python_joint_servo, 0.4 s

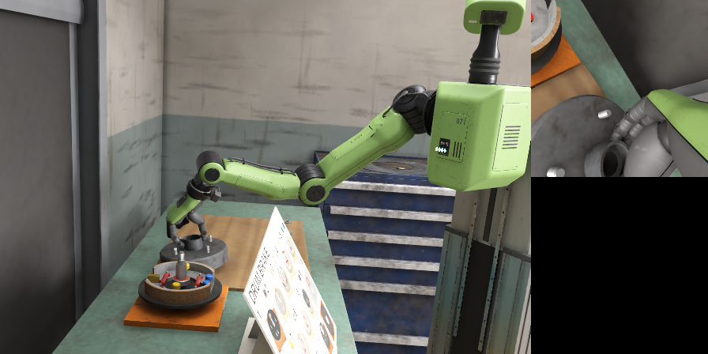R joints 40 24 64 -87 2, 593 -430 901, -36 -18 -91, 88 -38 -28, 43, tips 17 8 124, 24 67 126, 8 65 126, -10 43 56. Torso joints 741. Base. Camera 1097 762 1380, -51 -83 -22, -86 51 6
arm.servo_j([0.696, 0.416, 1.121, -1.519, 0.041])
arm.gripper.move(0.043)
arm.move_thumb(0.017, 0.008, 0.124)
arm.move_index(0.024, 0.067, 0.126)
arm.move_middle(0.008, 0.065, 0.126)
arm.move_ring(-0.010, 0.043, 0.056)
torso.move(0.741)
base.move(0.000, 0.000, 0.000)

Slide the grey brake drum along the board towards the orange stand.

arm.servo_j([0.751, 0.414, 1.061, -1.557, 0.001])
arm.gripper.move(0.028)
arm.move_thumb(0.015, 0.046, 0.116)
arm.move_index(0.021, 0.048, 0.118)
arm.move_middle(0.006, 0.044, 0.117)
